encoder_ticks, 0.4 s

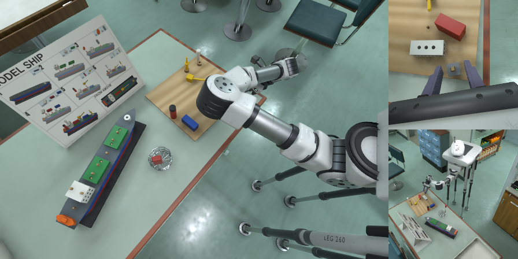R joints -3 102 104 132 119 92 -127, 545 -318 920, 57 -4 -82, -7 -100 0, 44. Torso joints 672. Base. Camera 556 268 1625, 13 -40 -91, -92 -38 3
2015,3207,3235,3544,3403,3097,602,44,672,0,0,2048

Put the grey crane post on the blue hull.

2017,3201,3245,3540,3414,3093,601,12,672,0,0,2048
